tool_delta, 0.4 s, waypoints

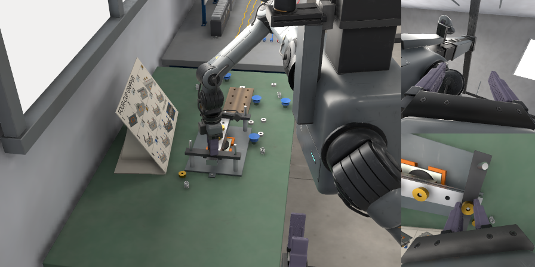R 0 1097 1510, 0 100 0, 23 0 -97, 26. L 155 713 711, 8 -95 31, -13 -32 -94, 94. Base. Camera 1191, -2 56 83, 100 4 0

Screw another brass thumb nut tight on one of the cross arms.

R500500498500500502515 L500500500 B500500500
